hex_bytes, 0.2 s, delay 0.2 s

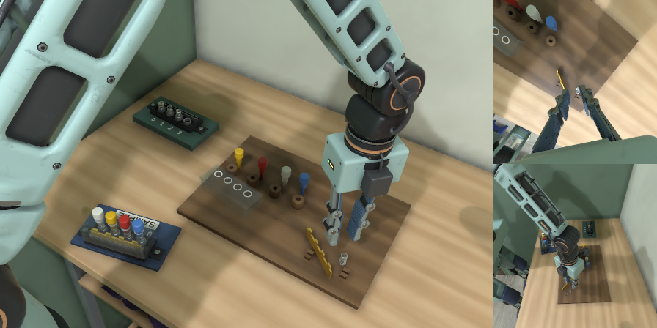R 171 594 477, 0 100 0, 96 1 28, 26. Base. Camera 676, 2 69 72, 100 -3 0

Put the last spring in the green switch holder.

7FC7FC809800800800D07800800800
